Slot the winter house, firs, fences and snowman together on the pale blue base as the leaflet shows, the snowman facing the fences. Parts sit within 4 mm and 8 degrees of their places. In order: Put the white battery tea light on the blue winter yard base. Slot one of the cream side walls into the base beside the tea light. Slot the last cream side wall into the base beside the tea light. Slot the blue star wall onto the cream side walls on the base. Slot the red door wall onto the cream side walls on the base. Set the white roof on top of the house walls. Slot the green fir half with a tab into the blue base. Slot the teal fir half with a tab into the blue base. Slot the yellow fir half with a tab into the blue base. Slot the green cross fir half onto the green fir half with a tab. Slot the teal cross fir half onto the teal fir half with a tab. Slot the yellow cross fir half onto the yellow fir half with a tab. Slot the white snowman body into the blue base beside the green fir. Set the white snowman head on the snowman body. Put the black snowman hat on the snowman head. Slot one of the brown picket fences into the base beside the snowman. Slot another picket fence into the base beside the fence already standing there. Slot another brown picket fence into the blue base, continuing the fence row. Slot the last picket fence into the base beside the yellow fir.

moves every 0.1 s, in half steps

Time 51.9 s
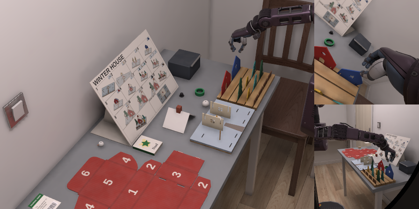C540 R575780668494600503413493548014t513526604i520552606m505552605r492534556l482533550e658723630

R502524502
R498514498500500500500
hold
hold
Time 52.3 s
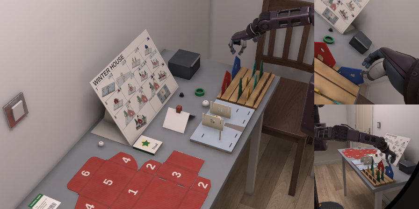C540 R575783669494600503413493548014t513526604i520552606m505552605r492534556l482533550e657724630

hold
hold
R500506498
R500514498
R500526498
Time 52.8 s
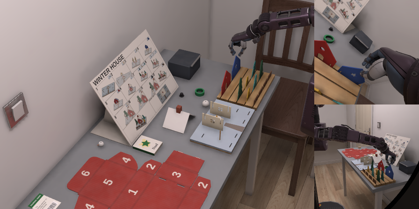C540 R575785669494600503413493548014t513526604i520552606m505552605r492534556l482533550e657725630

R498536498
R498538498
R500532498
R500522498
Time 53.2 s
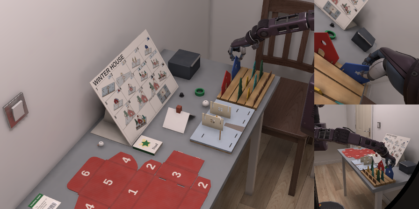C540 R575793669494600503413493548014t513526604i520552606m505552605r492534556l482533550e656728631

R500514498
R501506496
hold
hold
Rt500504500i500494500m500495500
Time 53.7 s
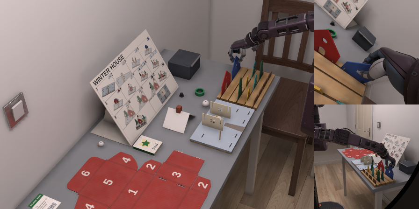C540 R575794669494600503413493548014t513526604i520552606m505552605r492534556l482533550e656729631

hold
Rt500504500i500493499m500495500
Rt500504500i500493499m500495500
Rt500504500i500495500m500495500
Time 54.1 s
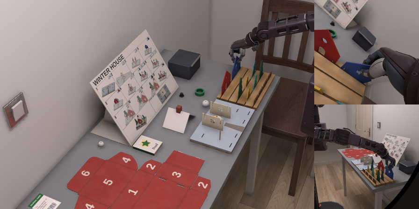C540 R575794669494600503413493548003t513530604i520545605m506546605r492534556l482533550e656729631

Ri500498500m500495500
Rt500504499i499498499m500499499
Rt501508497i498496498m499498498r500500498l500500498
Rt502513495i499497498m499497497l501500498
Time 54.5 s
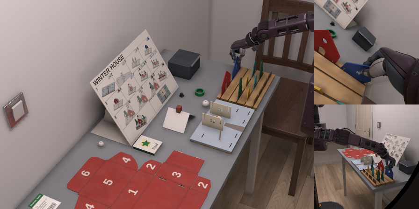C540 R575794669494600503413493548000t512531605i519542605m505543605r492534554l482533549e656729631

Ri499497498r500500497
Rt502515495i499495498m500496499l501501498
R498494498i499494498r500500498
R498488498t501514496r500500498l500500498
R500478498
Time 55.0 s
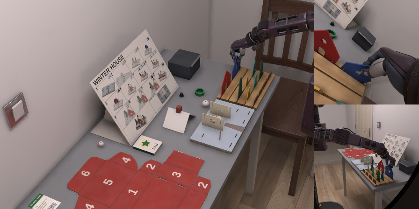C540 R575793669494600503413493548000t513532605i520542606m505543605r492534552l483534546e656729631

R501472496r500500498l500500498
R501472496
R498478498m499495497r500500498l500501498
R500488498
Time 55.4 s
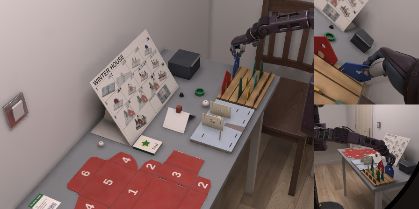C540 R575788669494600503413493548000t512532605i520542606m505544605r492534549l482534544e657727631

R500494498
Rt502513495r500501499l500501499
hold
hold
R499492496
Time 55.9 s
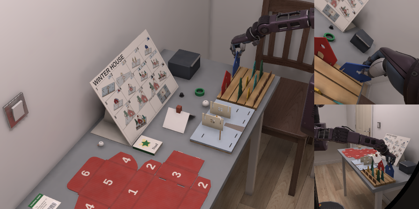C540 R575788669494600503413493548000t512532605i520542606m505543605r492535548l482535543e657727631

R499482496i498494497m500495498r500501499
R501464496e504482499
R499446496e505470497
R496428489e507466495
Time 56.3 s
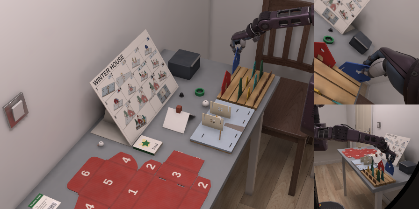C540 R575781669494600503413493548000t512532605i520543605m505544605r492535547l482535543e658723630

R489418478500502500500
R482420459
R473428441
R462444423500502498500
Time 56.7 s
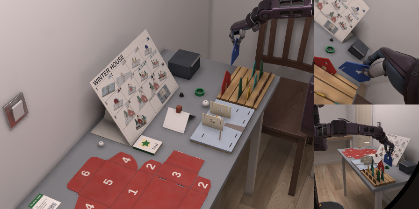C540 R572766662493600503413493549000t512532605i520543605m505544605r492535547l482535543e658716629

R456460412
R453476405502502500500e467466493
R453488403502502500500e463468492
R452496399500502500500e453472490
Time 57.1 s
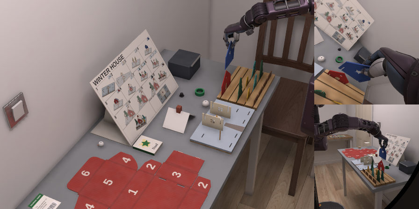C540 R562760644494600505414492550000t512532605i520543605m505544605r492535547l482535543e652709627

R452500399
R450502399500502500500
R450502399
R449504400500502500500e427480478
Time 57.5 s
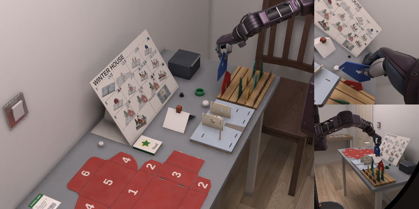C540 R552761624494600505414492551000t512532605i520543605m505544605r492535547l482535543e640706625

R452506399500502500500
R452510399
R453516401500502500500
R457526414
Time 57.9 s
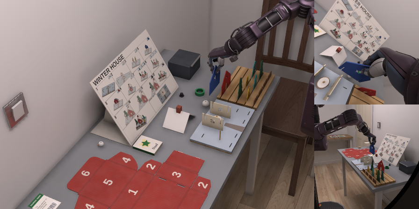C540 R542763604495600505415493553000t512532605i520543605m505544605r492535547l482535543e624703619

R463536427e430510468
R476544449
R488548472
R496540489
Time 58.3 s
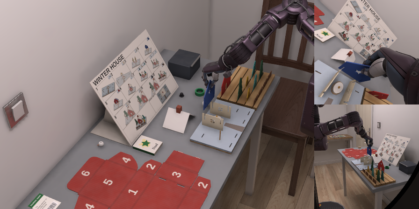C540 R537771593495600505415493553000t512532605i520543605m505544605r492535547l482535543e613707615

R499526496
R500512498
hold
hold
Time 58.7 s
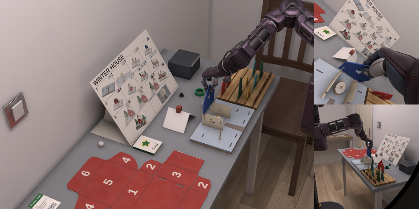C540 R537775593494600505415493553000t512532605i520543605m505544605r492535547l482535543e612709615

hold
R500500498502502500500
hold
hold
hold
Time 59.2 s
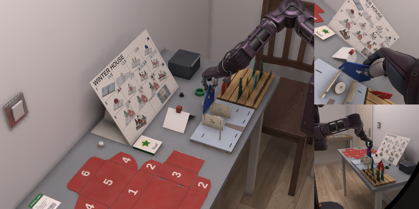C540 R537775593494600506416492553000t512532605i520543605m505544605r492535547l482535543e611709615

R500498498505498497500
R500500498509498495500
R501500496509500495500
R499502496
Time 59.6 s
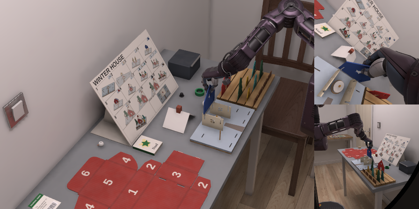C540 R537775593497599511415492553000t512532605i520543605m505544605r492535547l482535543e610709614

hold
R500504498
R500506498
R500508498
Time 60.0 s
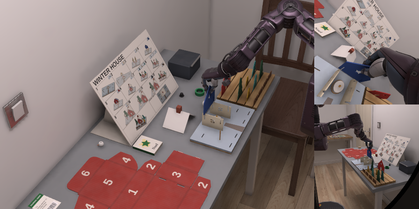C540 R537777593497599511415492553000t512532605i520543605m505544605r492535547l482535543e609709613

R501508496
R501510496
R500516498
R500520498
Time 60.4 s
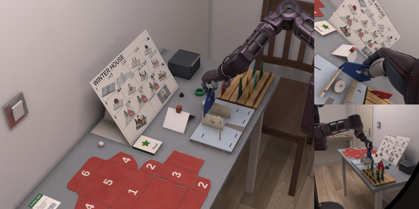C540 R537779593497599511415492553000t512532605i520543605m505544605r492535547l482535543e609711614

R500520498
R501516496
R498512498e496502497
R498510498
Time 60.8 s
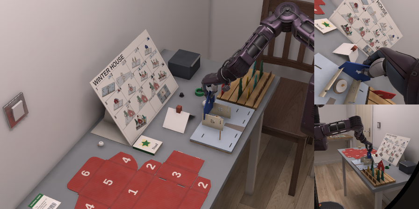C540 R537783593497599511415492553000t512532605i520543605m505544605r492535547l482535543e608713614

R500506498
R500504498
R500504498
R500504498
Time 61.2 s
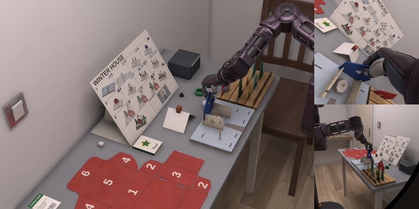C540 R537784593497599511415492553000t512532605i520543605m505544605r492535547l482535543e608713614

R500506498
R500506498
R501504496
R501502496
